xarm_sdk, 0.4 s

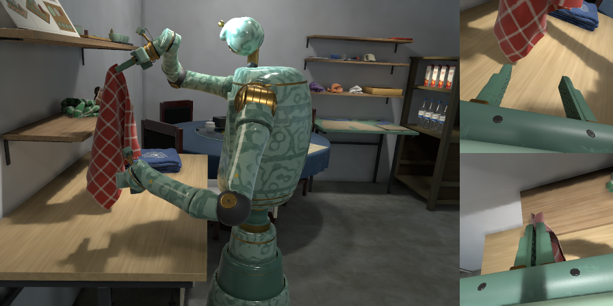R 528 -77 1343, 87 1 -50, 1 -100 -1, 2. L 441 136 985, 35 -85 -40, -92 -39 1, 66. Base. Camera 153 1247 1397, -3 -97 -26, -100 2 5
right.set_servo_cartesian([527.9, -77.4, 1342.9, -179.1, -60.2, -0.1])
right.set_gripper_position(19)
left.set_servo_cartesian([441.5, 136.4, 985.1, 178.6, -66.4, -65.7])
left.set_gripper_position(510)
base.move(0.0, 0.0, 0.0)

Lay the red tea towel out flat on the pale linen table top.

right.set_servo_cartesian([527.9, -77.5, 1343.0, -179.1, -60.2, 0.0])
right.set_gripper_position(0)
left.set_servo_cartesian([444.7, 92.3, 1007.5, 177.9, -73.8, -66.9])
